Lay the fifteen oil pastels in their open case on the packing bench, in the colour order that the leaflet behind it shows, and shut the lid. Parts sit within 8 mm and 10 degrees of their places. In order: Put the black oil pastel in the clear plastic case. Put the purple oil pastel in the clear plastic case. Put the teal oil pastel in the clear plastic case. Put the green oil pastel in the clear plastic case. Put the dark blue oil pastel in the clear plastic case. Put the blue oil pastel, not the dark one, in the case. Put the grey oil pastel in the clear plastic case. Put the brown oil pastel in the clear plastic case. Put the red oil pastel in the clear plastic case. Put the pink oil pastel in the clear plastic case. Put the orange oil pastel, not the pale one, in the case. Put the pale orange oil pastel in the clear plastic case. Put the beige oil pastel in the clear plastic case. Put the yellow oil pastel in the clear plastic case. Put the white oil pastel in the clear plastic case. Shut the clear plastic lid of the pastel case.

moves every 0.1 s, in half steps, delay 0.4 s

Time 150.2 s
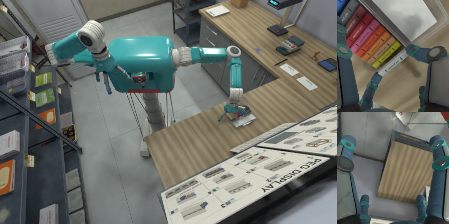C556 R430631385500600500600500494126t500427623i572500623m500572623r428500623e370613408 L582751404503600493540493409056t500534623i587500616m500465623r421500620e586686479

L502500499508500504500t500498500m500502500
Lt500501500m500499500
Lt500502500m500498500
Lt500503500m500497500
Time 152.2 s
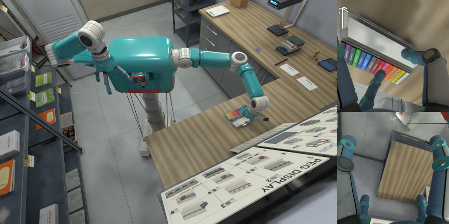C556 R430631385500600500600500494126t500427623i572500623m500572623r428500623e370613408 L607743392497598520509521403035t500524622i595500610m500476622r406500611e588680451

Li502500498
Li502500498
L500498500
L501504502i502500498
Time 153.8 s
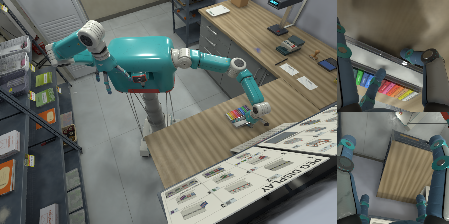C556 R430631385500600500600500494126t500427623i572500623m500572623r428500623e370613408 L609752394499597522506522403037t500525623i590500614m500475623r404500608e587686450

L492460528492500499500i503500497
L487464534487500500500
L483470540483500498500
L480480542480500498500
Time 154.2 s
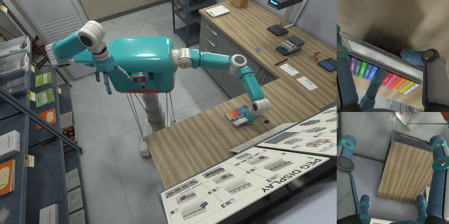C556 R430631385500600500600500494126t500427623i572500623m500572623r428500623e370613408 L608746397499598520507520402037t500525623i593500612m500475623r404500608e589680455

L476494537476500499500
L478506533470500499500
L483512532467500498500
L488516533467500498500
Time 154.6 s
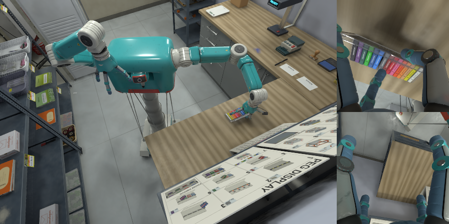C556 R430631385500600500600500494126t500427623i572500623m500572623r428500623e370613408 L604740404500600509507509401037t500525623i593500611m500475623r404500608e589672469

L490516532469500497500e465550580
L490516529473498496500e460558571
L490516526477498498500e459560557
L491516523484500500500e464544545
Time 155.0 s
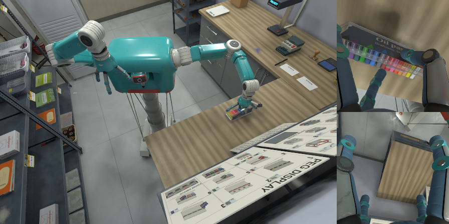C556 R430631385500600500600500494126t500427623i572500623m500572623r428500623e370613408 L600743410500599485506485401037t500525623i593500611m500475623r404500608e585681489

L491516523
L494514521502500499500
L500512518511500501500
L504510515518500503500
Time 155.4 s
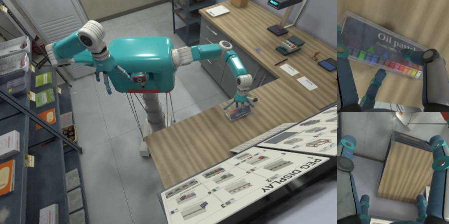C556 R430631385500600500600500494126t500427623i572500623m500572623r428500623e370613408 L598747416502595468507468405037t500525623i593500611m500475623r404500608e576692502

L504508507520500502500
L501506502516500500500
L500504500508500501500
L498500501506500501500
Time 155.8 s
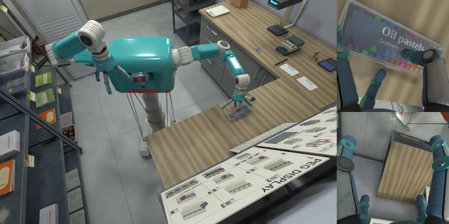C556 R430631385500600500600500494126t500427623i572500623m500572623r428500623e370613408 L597750420501597475507475404037t500525623i593500611m500475623r404500608e576691503

hold
L500498500
hold
hold
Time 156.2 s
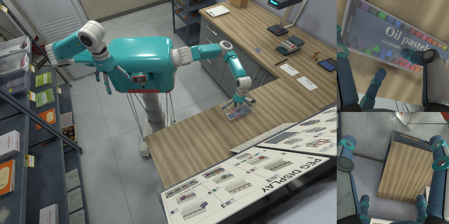C556 R430631385500600500600500494126t500427623i572500623m500572623r428500623e370613408 L597751420501599483507483402037t500525623i593500611m500475623r404500608e579689499

L500464500e500496503
L501426502t500505500m500496500e497502505
L507408512t500513500m500487500e495506507
L519406526504500502500t500520500m500479500e497504505
L539418551508500501500
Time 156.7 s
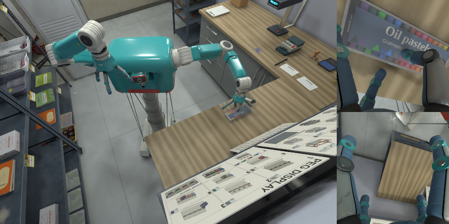C556 R430631385500600500600500494126t500427623i572500623m500572623r428500623e370613408 L598746420501599483506483402037t500525623i593500611m500475623r404500608e579689499

L557436570511500501500t500510500
L569460583514500501500
L572482588514500501500
L571496587513500500500
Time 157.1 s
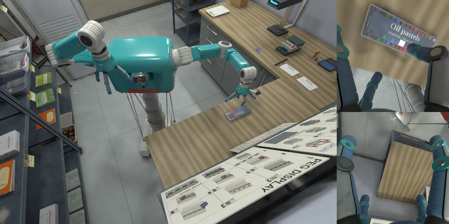C556 R430631385500600500600500494126t500427623i572500623m500572623r428500623e370613408 L602730426501599486507486401071t500543623i593500611m500459624r404500608e578688501

L563498580511500501500
L545498558508500501500
L529498536507500499500
L514498514
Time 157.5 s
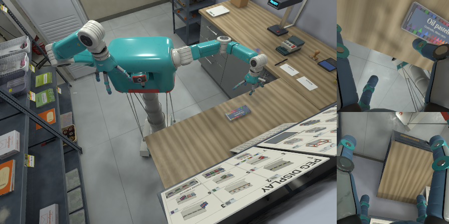C556 R430631385500600500600500494126t500427623i572500623m500572623r428500623e370613408 L618725444500600495507495400079t500546623i593500611m500454623r404500608e577682506

L504498505
hold
hold
hold
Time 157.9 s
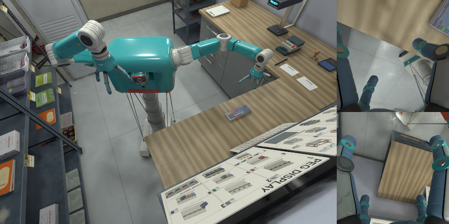C556 R430631385500600500600500494126t500427623i572500623m500572623r428500623e370613408 L625725453500600500507500400079t500546623i593500611m500454623r404500608e577680506

hold
hold
hold
hold
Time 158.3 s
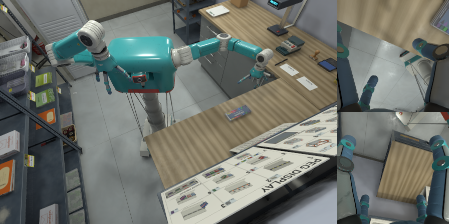C556 R430631385500600500600500494126t500427623i572500623m500572623r428500623e370613408 L625725453500600500507500400079t500546623i593500611m500454623r404500608e577680507

hold
hold
hold
hold
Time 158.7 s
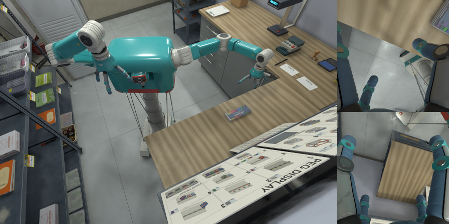C556 R430631385500600500600500494126t500427623i572500623m500572623r428500623e370613408 L625725453500600500507500400079t500546623i593500611m500454623r404500608e577680507

L500498500
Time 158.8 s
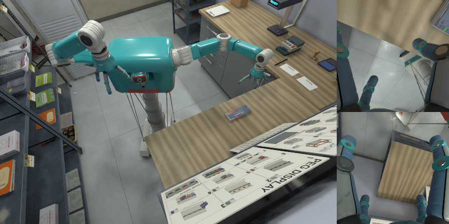C556 R430631385500600500600500494126t500427623i572500623m500572623r428500623e370613408 L625725453500600500507500400079t500546623i593500611m500454623r404500608e577680507

done
